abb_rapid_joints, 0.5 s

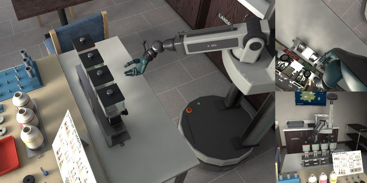R joints 19 71 19 52 -37 111, 692 -104 178, 96 29 0, -1 1 -100, 49, tips 15 15 122, 24 80 123, 6 80 123, -9 31 78, -18 32 70. Torso joints 689. Base. Camera 777 912 1322, -9 -59 -80, -99 15 -1
MoveAbsJ [18.6,71.4,19.2,52.1,-36.8,111.4], vmax, fine, tool0;
g_MoveTo 49.5;
Set_thumb [14.7,15.5,122.0];
Set_index [24.1,79.5,122.9];
Set_middle [6.3,80.4,123.3];
Set_ring [-8.6,31.5,78.4];
Set_little [-18.4,32.4,70.2];
Set_torso [689.4];
Set_base [0.0,0.0,0.0];

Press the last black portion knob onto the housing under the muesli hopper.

Stop;
